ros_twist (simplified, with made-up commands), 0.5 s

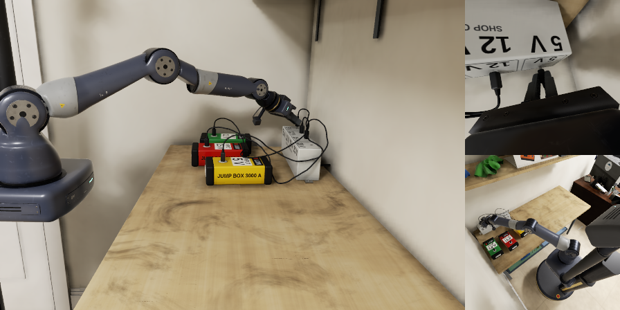R 810 433 969, 72 41 -55, -50 86 -1, 12. Base. Camera 560 -882 1223, 1 96 -28, 100 -1 2

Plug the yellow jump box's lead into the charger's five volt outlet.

twist: {linear: {x: -0.002, y: 0.000, z: -0.036}, angular: {x: 0.00, y: 0.00, z: 0.00}}
gripper: {position: 0.000}
cmd_vel: {linear: {x: 0.000, y: 0.000}, angular: {z: 0.000}}
